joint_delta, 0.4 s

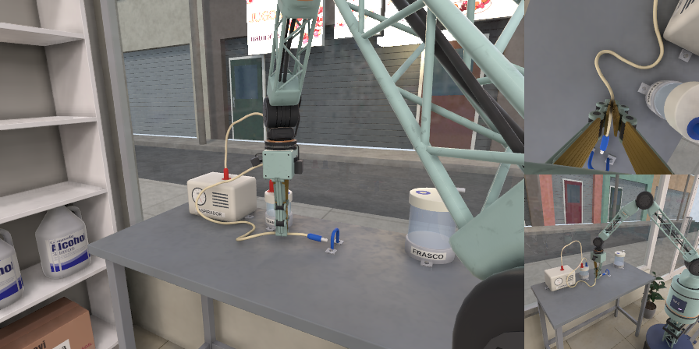R joints 50 44 98 0 38 114, 542 -620 44, 0 0 -100, 28 -96 -1, 6. Torso joints 160. Base. Camera 136 188 435, 49 -84 -24, -87 -50 -3

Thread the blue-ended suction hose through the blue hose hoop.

R501501503499492501494 B500500500
